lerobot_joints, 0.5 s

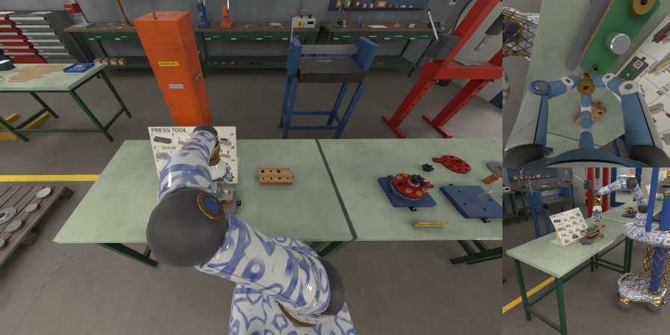R joints -88 42 -69 102 42 67 5, 406 286 1033, 0 -1 -100, 100 1 0, 23, tips 0 -20 146, 17 10 146, -16 9 145. Torso joints 583. Base. Head 0 50. Camera 17 151 1603, 65 0 -76, 0 -100 0
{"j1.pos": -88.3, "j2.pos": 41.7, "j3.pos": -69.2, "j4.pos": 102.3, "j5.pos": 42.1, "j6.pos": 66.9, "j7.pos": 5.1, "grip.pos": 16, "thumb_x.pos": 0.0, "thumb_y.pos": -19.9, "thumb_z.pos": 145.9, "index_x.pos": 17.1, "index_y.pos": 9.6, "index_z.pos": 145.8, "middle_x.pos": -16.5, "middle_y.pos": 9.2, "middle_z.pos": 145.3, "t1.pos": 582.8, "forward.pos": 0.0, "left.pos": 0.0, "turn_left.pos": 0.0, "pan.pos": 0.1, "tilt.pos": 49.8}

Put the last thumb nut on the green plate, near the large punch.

{"j1.pos": -85.3, "j2.pos": 44.1, "j3.pos": -65.3, "j4.pos": 99.2, "j5.pos": 43.8, "j6.pos": 66.1, "j7.pos": 2.8, "grip.pos": 6, "thumb_x.pos": 0.0, "thumb_y.pos": -11.4, "thumb_z.pos": 142.5, "index_x.pos": 5.3, "index_y.pos": 2.7, "index_z.pos": 140.3, "middle_x.pos": -5.8, "middle_y.pos": 3.2, "middle_z.pos": 140.2, "t1.pos": 583.0, "forward.pos": 0.0, "left.pos": 0.0, "turn_left.pos": 0.0, "pan.pos": 0.0, "tilt.pos": 49.8}
